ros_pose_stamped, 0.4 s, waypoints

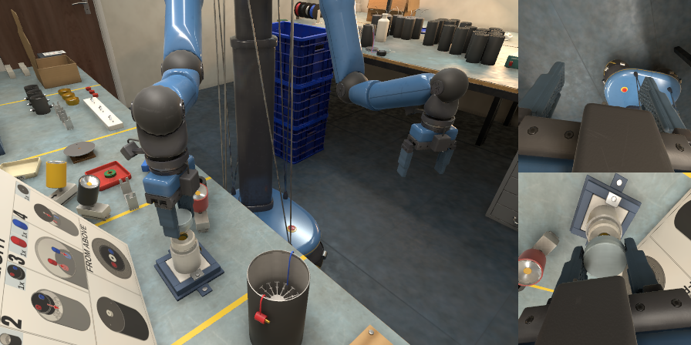R 696 -237 142, 1 0 -100, 92 -40 1, 48. L 524 364 94, 0 0 -100, 0 -100 0, 94. Base. Camera 1173 -142 560, -82 10 -56, 13 99 -1
right_pose: {position: {x: 0.6963, y: -0.2368, z: 0.1415}, orientation: {x: 0.837, y: 0.547, z: 0.003, w: 0.004}}
right_gripper: {position: 0.0482}
left_pose: {position: {x: 0.5235, y: 0.3645, z: 0.0938}, orientation: {x: -1.000, y: 0.000, z: 0.000, w: 0.000}}
left_gripper: {position: 0.0940}
base: {forward: 0.0000, left: 0.0000, turn_left: 0.000}

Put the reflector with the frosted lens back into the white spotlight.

right_pose: {position: {x: 0.6961, y: -0.2365, z: 0.1244}, orientation: {x: 0.837, y: 0.547, z: 0.003, w: 0.004}}
right_gripper: {position: 0.0454}
left_pose: {position: {x: 0.5237, y: 0.3646, z: 0.0938}, orientation: {x: -1.000, y: 0.000, z: 0.000, w: 0.000}}
base: {forward: -0.0001, left: -0.0001, turn_left: 0.000}
